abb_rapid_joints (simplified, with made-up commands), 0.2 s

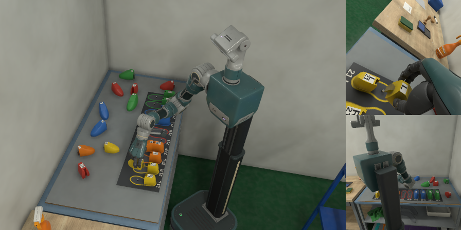R joints -1 27 -9 119 35 -75 -15, 441 -153 149, 2 -4 -100, 81 59 -1, 32, tips 15 23 124, 24 68 125, 6 70 125, -10 43 56, -22 42 51. Torso joints 903. Base. Camera 1032 780 1519, -47 -56 -68, -80 59 7
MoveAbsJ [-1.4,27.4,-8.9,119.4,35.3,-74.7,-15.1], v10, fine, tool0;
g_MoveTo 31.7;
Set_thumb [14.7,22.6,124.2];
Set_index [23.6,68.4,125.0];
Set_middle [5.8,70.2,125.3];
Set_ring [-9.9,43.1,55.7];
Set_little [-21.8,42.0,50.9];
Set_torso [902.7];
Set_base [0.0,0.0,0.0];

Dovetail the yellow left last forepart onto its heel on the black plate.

MoveAbsJ [0.8,26.4,-12.3,116.4,37.3,-73.8,-20.4], v150, fine, tool0;
g_MoveTo 17.1;
Set_thumb [18.8,57.0,111.5];
Set_index [21.5,51.6,120.0];
Set_middle [5.4,52.1,118.2];
Set_ring [-10.0,43.3,55.5];
Set_little [-21.2,41.3,51.6];
